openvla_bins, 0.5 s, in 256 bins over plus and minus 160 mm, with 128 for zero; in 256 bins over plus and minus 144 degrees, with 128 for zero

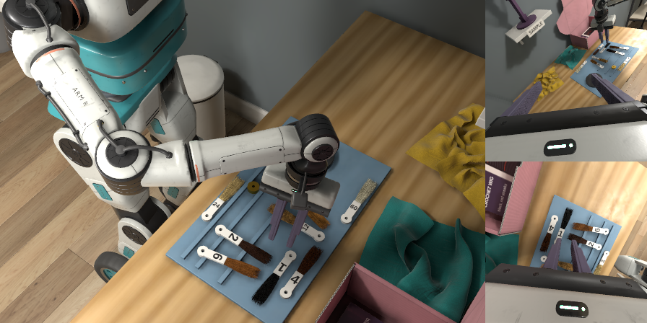R 77 142 1068, -16 70 70, -92 -36 16, 25. L 211 -414 1149, 32 95 2, -95 32 2, 128. Camera 1041, 0 -61 -79

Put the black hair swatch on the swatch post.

135 146 141 119 134 136 50 128 128 128 128 128 128 255
